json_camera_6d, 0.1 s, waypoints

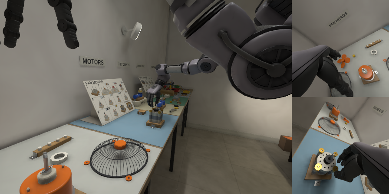R 54 52 939, -5 98 20, -73 10 -68, 24, tips 15 27 125, 22 67 125, 5 66 125, -11 40 66, -27 38 59. L -161 -84 202, -5 98 20, 99 8 -15, 96, tips 15 12 123, 26 -105 124, 5 -106 125, -16 -106 122, -40 -102 103. Base. Camera 360, 5 -98 -20
{"right": {"position": [0.054, 0.052, 0.939], "rotation": [0.686, 0.179, -0.705, -0.726, 0.101, -0.681], "gripper": 0.024, "thumb": [0.015, 0.027, 0.125], "index": [0.022, 0.067, 0.125], "middle": [0.005, 0.066, 0.125], "ring": [-0.011, 0.040, 0.066], "little": [-0.027, 0.038, 0.059]}, "left": {"position": [-0.161, -0.084, 0.202], "rotation": [0.164, -0.189, 0.968, 0.985, 0.083, -0.151], "gripper": 0.096, "thumb": [0.015, 0.012, 0.123], "index": [0.026, -0.105, 0.124], "middle": [0.005, -0.106, 0.125], "ring": [-0.016, -0.106, 0.122], "little": [-0.040, -0.102, 0.103]}, "base": [0.000, 0.000, 0.000]}

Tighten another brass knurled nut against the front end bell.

{"right": {"position": [0.055, 0.051, 0.939], "rotation": [0.690, 0.177, -0.702, -0.723, 0.100, -0.684], "gripper": 0.025, "thumb": [0.015, 0.027, 0.125], "index": [0.022, 0.067, 0.125], "middle": [0.005, 0.067, 0.125], "ring": [-0.012, 0.040, 0.065], "little": [-0.027, 0.038, 0.059]}, "left": {"position": [-0.161, -0.085, 0.202], "rotation": [0.164, -0.189, 0.968, 0.985, 0.083, -0.151], "gripper": 0.096, "thumb": [0.015, 0.012, 0.123], "index": [0.026, -0.105, 0.124], "middle": [0.005, -0.106, 0.125], "ring": [-0.016, -0.106, 0.122], "little": [-0.040, -0.102, 0.103]}, "base": [0.000, 0.000, 0.000]}
